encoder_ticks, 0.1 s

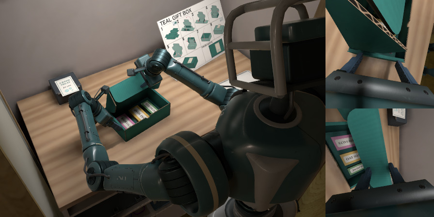R joints 47 -8 -36 79 4 -89 -59, 604 25 206, 60 8 -80, 79 10 61, 48. L joints 44 23 -28 64 64 -88 -70, 570 180 84, 6 -50 -86, -99 -10 -1, 90. Torso joints 503. Base. Camera -211 452 1000, 57 -38 -73, -55 -84 0
2586,1957,1633,2949,2089,1031,1381,48,2554,2305,1729,2772,2773,1048,1252,90,503,0,0,2048

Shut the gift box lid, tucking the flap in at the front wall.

2529,1979,1609,3012,2063,1034,1403,47,2551,2301,1720,2761,2762,1054,1247,90,502,0,0,2048
